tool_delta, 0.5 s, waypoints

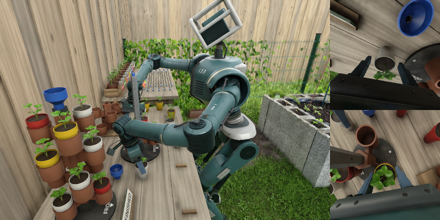R -182 491 890, -7 95 -31, -98 -1 22, 55. L -114 544 641, 24 97 8, -30 0 95, 75. Base. Camera 611, -1 41 91, 100 2 0

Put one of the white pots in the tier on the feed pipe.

R500500499500500500497 L500500500500500500478 B500500500
